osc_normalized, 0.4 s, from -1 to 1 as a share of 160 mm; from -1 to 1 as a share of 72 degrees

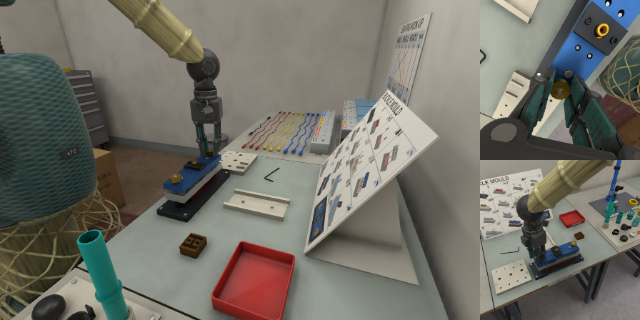R 628 98 109, -1 2 -100, -99 -14 0, 25. Camera 896 -526 372, -25 88 -41, 97 26 -2

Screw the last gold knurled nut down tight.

[0.001, -0.002, 0.000, 0.001, 0.000, 0.001, 0.35]
